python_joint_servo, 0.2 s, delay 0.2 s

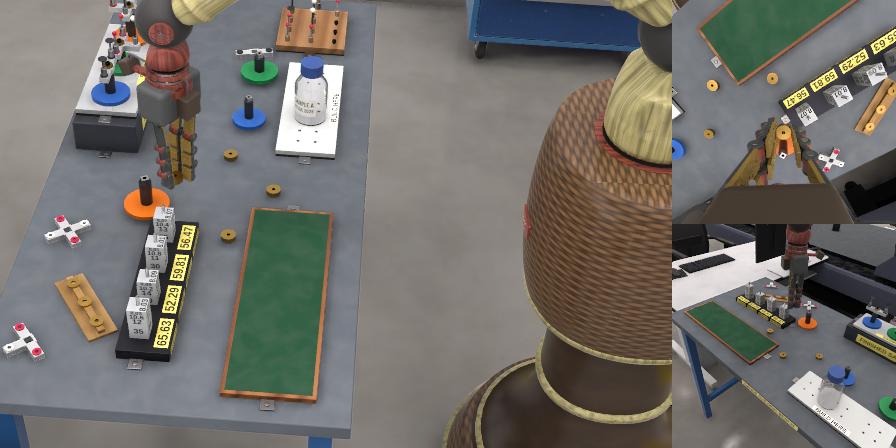R joints -1 46 20 62 -1 52 -146, 771 16 117, 0 -1 -100, 53 85 -1, 21. Torso joints 212. Camera 529 1379 1231, -1 -75 -66, -100 -3 4
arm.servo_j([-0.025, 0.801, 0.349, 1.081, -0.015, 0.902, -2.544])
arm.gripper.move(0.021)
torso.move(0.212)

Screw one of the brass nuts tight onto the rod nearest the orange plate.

arm.servo_j([-0.082, 0.850, 0.323, 1.025, -0.007, 0.938, -2.898])
arm.gripper.move(0.012)
